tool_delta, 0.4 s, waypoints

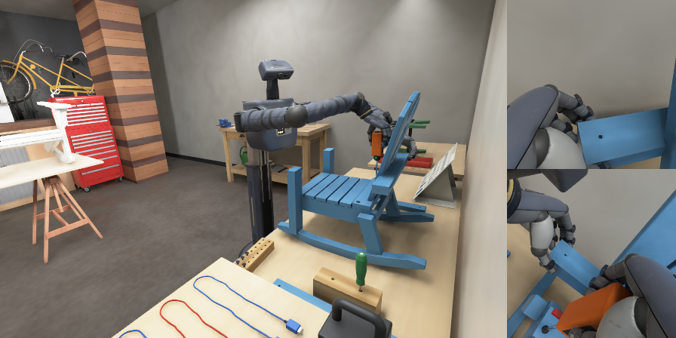R 547 268 1100, 0 100 1, 83 0 -56, 36, tips 18 20 124, 20 71 125, 4 70 125, -13 68 122, -28 67 109. L 657 334 1097, -37 76 -53, -82 0 57, 43, tips 15 -17 124, 21 -75 125, 5 -76 126, -13 -68 121, -28 -71 109. Base. Camera 664, -2 30 95, 100 7 0

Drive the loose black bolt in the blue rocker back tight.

R501501501500500500485t500531491i500484496m500491497r500497499l500500500 L498497500501500499498t500501500i500499500m500499500r500499500l500498500 B500500501
